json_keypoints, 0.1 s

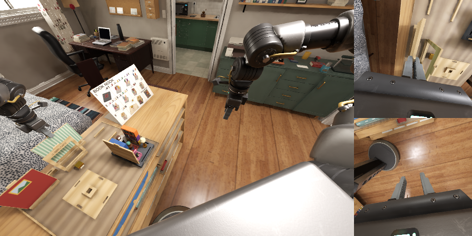R 421 -359 321, 0 0 -100, 76 -65 0, 37. L 656 476 204, 0 0 -100, -65 -76 0, 5. Base. Head -18 48. Camera 126 -24 718, 63 -21 -74, -31 -95 0
{"right": {"points": [420.4, -359.5, 440.8, 399.3, -341.0, 320.8, 442.4, -377.7, 320.9]}, "left": {"points": [656.3, 475.8, 323.6, 648.0, 466.3, 203.6, 664.4, 485.7, 203.7]}, "base": [0.0, 0.0, 0.000], "head": [-0.319, 0.839]}

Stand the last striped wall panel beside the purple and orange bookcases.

{"right": {"points": [419.9, -360.0, 440.6, 398.9, -341.5, 320.6, 441.9, -378.1, 320.7]}, "left": {"points": [661.2, 451.0, 355.9, 653.9, 444.0, 235.9, 668.5, 458.2, 235.9]}}
